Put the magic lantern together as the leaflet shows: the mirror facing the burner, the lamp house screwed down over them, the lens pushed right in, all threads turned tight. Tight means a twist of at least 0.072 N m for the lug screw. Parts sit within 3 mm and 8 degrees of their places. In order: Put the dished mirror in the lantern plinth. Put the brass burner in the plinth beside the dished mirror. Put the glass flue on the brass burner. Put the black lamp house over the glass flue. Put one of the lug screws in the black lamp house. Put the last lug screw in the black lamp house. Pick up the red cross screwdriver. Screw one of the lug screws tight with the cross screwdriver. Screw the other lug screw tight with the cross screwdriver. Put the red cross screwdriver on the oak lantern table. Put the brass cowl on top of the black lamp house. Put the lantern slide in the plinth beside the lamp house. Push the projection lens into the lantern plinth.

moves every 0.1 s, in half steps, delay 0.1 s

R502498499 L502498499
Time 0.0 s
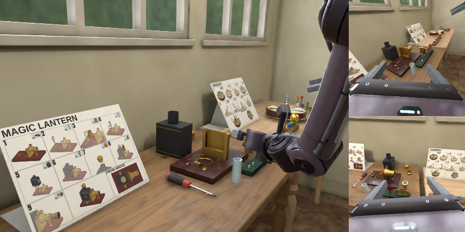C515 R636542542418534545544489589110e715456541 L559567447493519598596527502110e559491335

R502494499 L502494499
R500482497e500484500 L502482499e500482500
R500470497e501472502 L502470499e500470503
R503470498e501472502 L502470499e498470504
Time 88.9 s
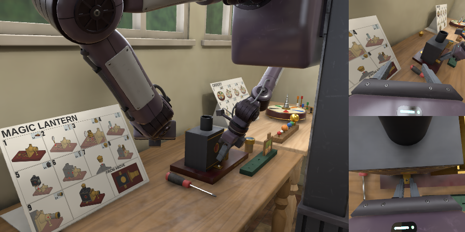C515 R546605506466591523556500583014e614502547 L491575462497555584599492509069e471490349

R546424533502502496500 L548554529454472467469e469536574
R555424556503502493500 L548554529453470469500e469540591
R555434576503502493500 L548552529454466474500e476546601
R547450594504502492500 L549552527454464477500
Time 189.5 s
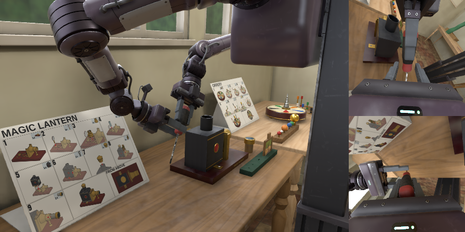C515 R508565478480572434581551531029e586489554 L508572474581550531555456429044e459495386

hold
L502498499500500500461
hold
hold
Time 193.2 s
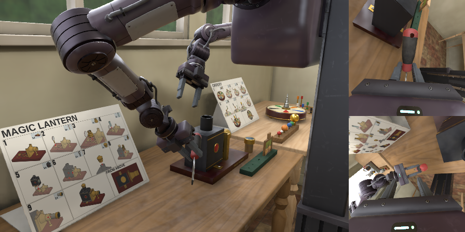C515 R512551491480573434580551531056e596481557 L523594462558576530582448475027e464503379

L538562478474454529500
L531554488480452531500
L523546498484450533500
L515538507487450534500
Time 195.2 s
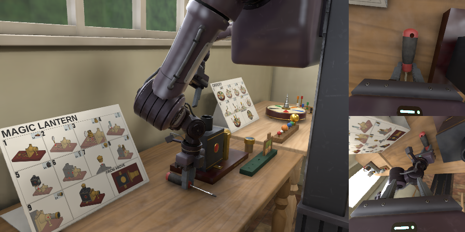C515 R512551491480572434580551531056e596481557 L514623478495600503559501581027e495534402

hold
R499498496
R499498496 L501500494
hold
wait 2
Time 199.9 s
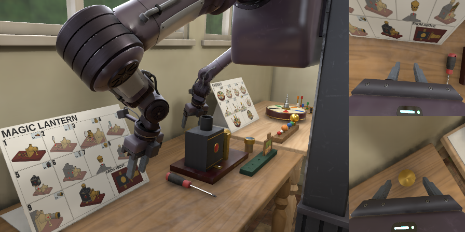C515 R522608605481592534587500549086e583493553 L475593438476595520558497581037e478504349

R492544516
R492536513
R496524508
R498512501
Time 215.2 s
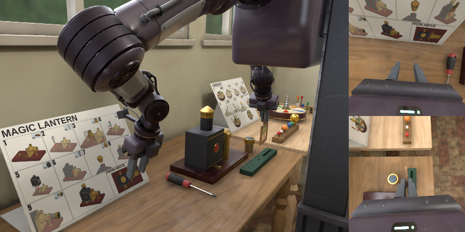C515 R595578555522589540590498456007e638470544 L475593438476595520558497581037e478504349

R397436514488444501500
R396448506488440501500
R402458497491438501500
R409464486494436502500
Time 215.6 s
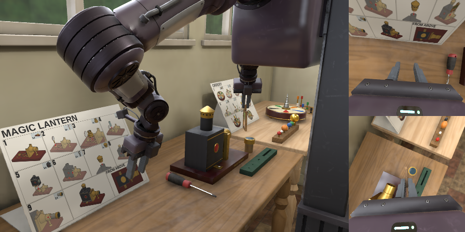C515 R575567557506592538600496493007e637470545 L475593438476595520558497581037e478504349

R413470478497438502500
R416474472498438504500
R423478464501438504500
R433480452506438508500
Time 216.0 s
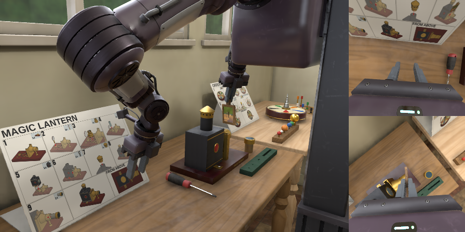C515 R554561551485593533589498546007e632471548 L475593438476595520558497581037e478504349

R444482439508438511500
R463494431510442515500
R479506429513452518500
R492512454509474513500
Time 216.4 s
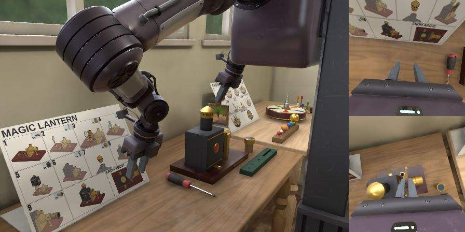C515 R544560537462588529561500579007e637470544 L475593438476595520558497581037e478504349

R501512484503492505500
R502510499
hold
hold
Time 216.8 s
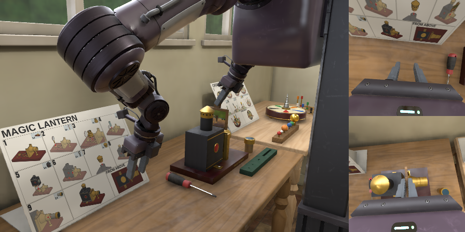C515 R544562535459587529558500581007e638470544 L475593438476595520558497581037e478504349

hold
hold
hold
hold
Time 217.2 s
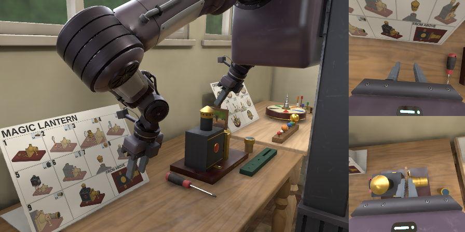C515 R544561535459587529558500581007e639470543 L475593438476595520558497581037e478504349

R503500498 L503498498
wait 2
L500500497
R502498499
R502500499
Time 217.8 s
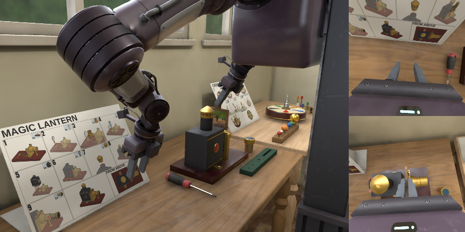C515 R544562535459587529558500581007e639469543 L475593438476595520558497581037e478504349

R500504500499500498500
R502510499
R502514499
R502514499
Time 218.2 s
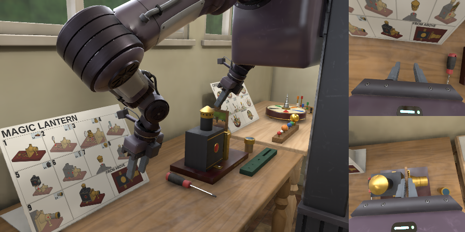C515 R544563535460587529558500581007e638470544 L475593438476595520558497581037e478504349

R500510497
R502508496
R503506498
R502504499
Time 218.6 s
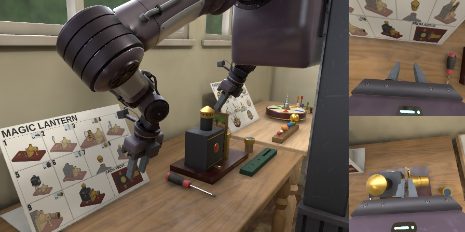C515 R544566535460587529559500581007e637471545 L475593438476595520558497581037e478504349

hold
hold
hold
R502508499
R502518499
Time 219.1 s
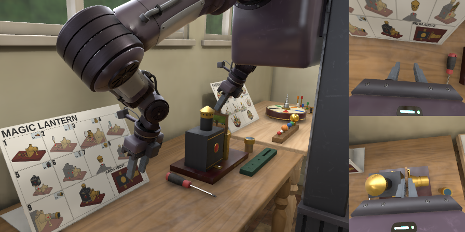C515 R544567535460587529558500581007e636471545 L475593438476595520558497581037e478504349

R500526497
R502532499
R502534499
R502534496
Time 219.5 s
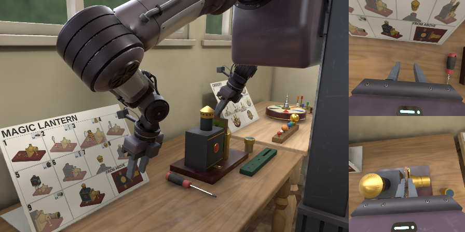C515 R544572535460587529558500581007e634473546 L475593438476595520558497581037e478504349

R500532497
R502532499e475510513
R502530499
R499524498
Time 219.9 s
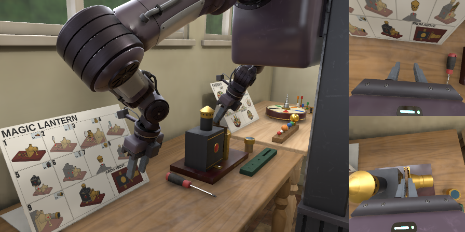C515 R544580535460587529558500581007e630475549 L475593438476595520558497581037e478504349

R502520496
R503512498
R502504499
hold
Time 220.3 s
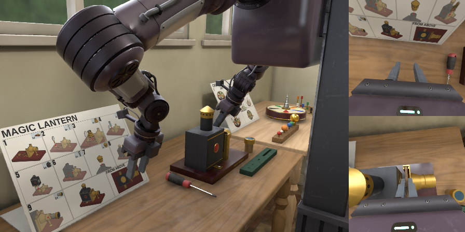C515 R544585535460587529558500581007e627477550 L475593438476595520558497581037e478504349

hold
hold
R500500497500500500513
hold
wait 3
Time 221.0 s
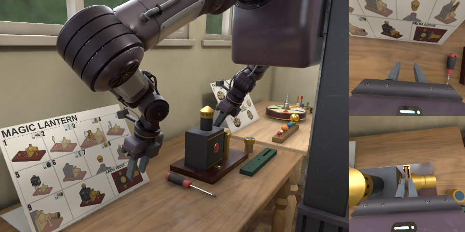C515 R544585535460587529559500581020e626477550 L475593438476595520558497581037e478504349

hold
R507490495
R513474491
R532464482503502500540
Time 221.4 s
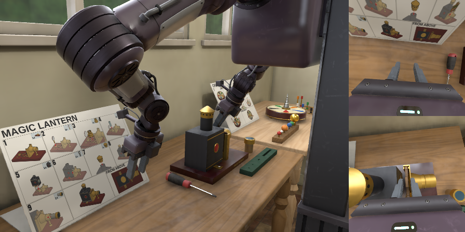C515 R544584535460587529558500581020e627477550 L475593438476595520558497581037e478504349

R556462468504506502540
R563478465507512503540
R556504475511516505540
R546524482512518503540e469546515
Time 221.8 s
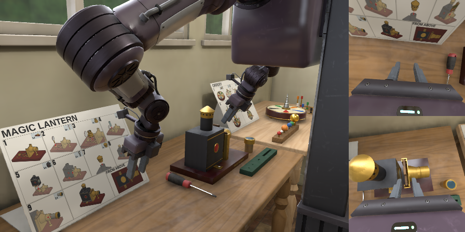C515 R555578529461585534564498577041e635474545 L476593438476595520558497581037e478504349

R544532486512518503530e460572514
R541530488512516503500e464580504
R531526495511516505500e470572497
R522524496508514504500e477560492
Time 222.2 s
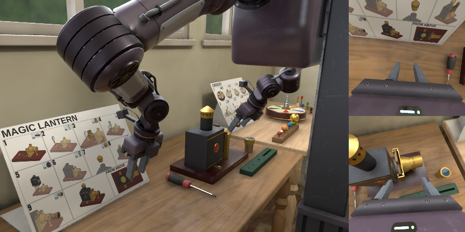C515 R563583526463582545572494570078e629485547 L475593438476595520558497581037e478504349

R516522498508512504500e482554488
R517522500508512504500e485550486
R516524501508514504500e486550483
R514524500506514505500e492546479
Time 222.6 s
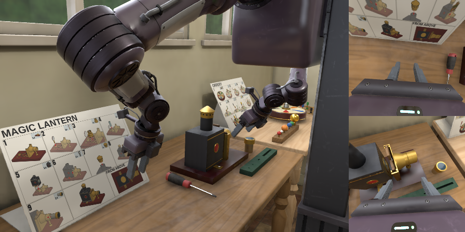C515 R568589526465578553579493562078e626497544 L475593438476595520558497581037e478504349

R513522498506512505500e517542466
R517518503509512506500e546536450
R525514511511516505500e559528441
R528510519511518505500e556522440
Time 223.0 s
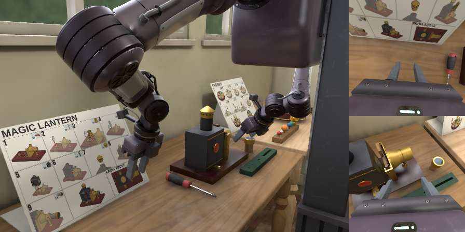C515 R571594527468573560585494553078e630506537 L475593438476595520558497581037e478504349

R528508522511518505500e549518441
R527508520511518505500e540518442
R528506522513518505500e533518442
R544502547517524507500e530510449
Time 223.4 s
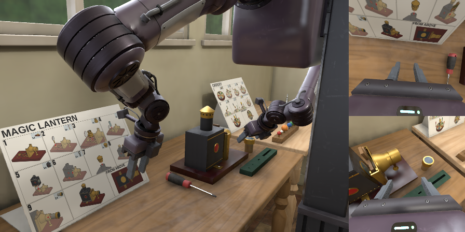C515 R577596531474567570591493540078e641511524 L475593438476595520558497581037e478504349

R564498575521532512500e528500460
R558504581518526514500e523494474
R538514574511516512500e518490484
R520516555503508508500e510494490
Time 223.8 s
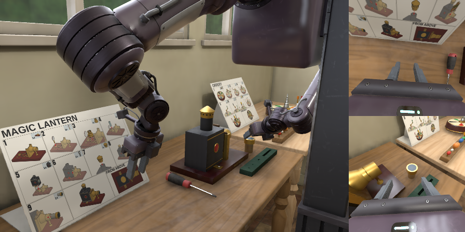C515 R589597548485554583598497520078e648510514 L475593438476595520558497581037e478504349

R506514533501504504500e505498494
R500506514e500502497
hold
hold
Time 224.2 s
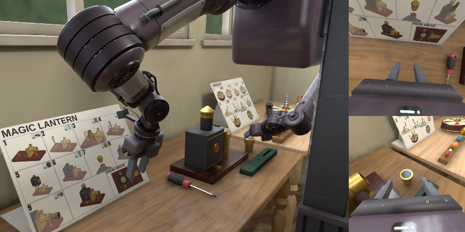C515 R590600555486553584599500517078e648510514 L475593438476595520558497581037e478504349

hold
R498508511
R494518526
R492524537
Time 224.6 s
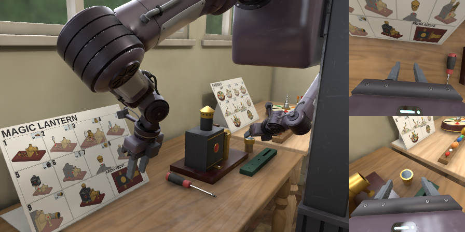C515 R590601556486553584599500517078e648510514 L475593438476595520558497581037e478504349

R493526542
R495524541
R494522533
R496514522
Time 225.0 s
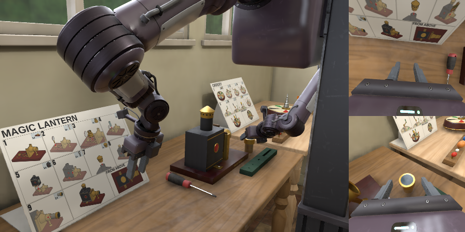C515 R588607566486553584599500517078e645513515 L475593438476595520558497581037e478504349

R499506513
R501502504
hold
hold
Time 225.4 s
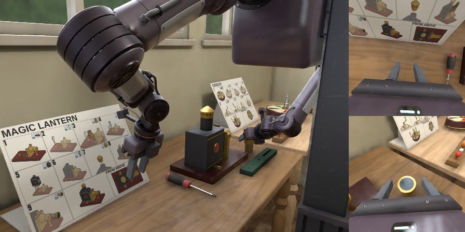C515 R587609568486553584599500517078e644514516 L475593438476595520558497581037e478504349

R500498497500500500460
R502498499500500500460
R502498499500500500460
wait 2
R502500499500500500460
R500500500500500500460
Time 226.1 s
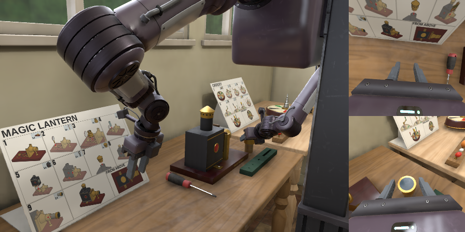C515 R587609568486553583599500517057e644513516 L475593438476595520558497581037e478504349

R500500500500500500460
R502500499500500500490
R502500499500500500490
R502500499500500500490
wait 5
R500486497
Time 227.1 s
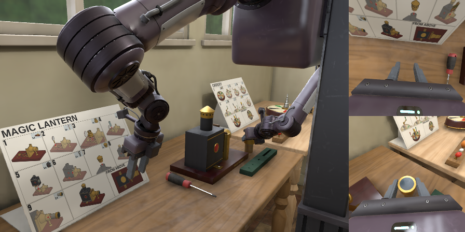C515 R587609568486553583599500517047e644513516 L475593438476595520558497581037e478504349

R499476498498498504500
R493474505490494520500
R485480503480492537500
R475490503475488547500
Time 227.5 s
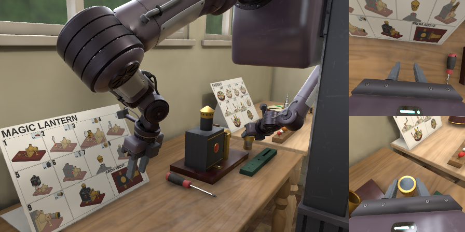C515 R585604569475557578597516520047e648504522 L475593438476595520558497581037e478504349

R468502503474486550500
R464502504472486550500
R463500507472486550500
R465498510471484548500
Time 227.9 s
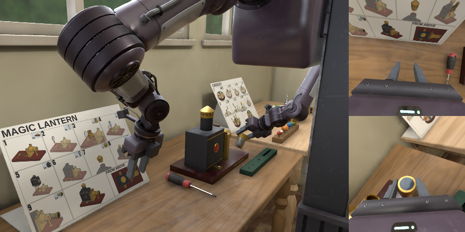C515 R578605570449558564584550522047e648498526 L475593438476595520558497581037e478504349

R470496509467484546500
R475494506463482541500
R476494500462480540500
R478492494461480538500
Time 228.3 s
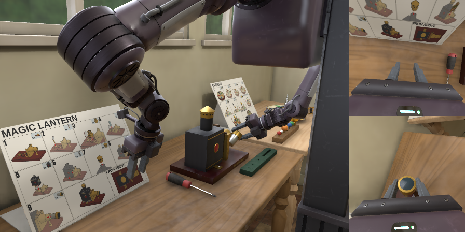C515 R572604572423550540559580513047e646498528 L475593438476595520558497581037e478504349

R480486485461480538500
R481480484462478540500
R485478486464480538500
R487480489474484529500
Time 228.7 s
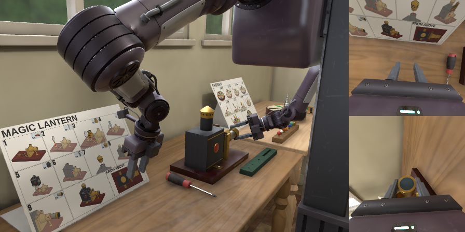C515 R567601569405530511529595490047e642509524 L475593438476595520558497581037e478504349

R490486490486490518500
R495490493493496510500
hold
hold
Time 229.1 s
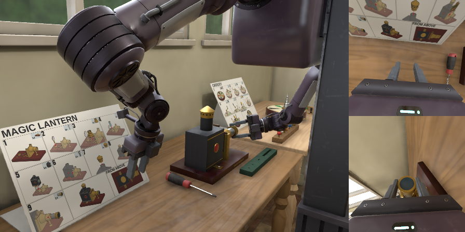C515 R566599568403522505521596484047e640512523 L475593438476595520558497581037e478504349

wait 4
R500498497
hold
R499498496
R497498492
R495498489
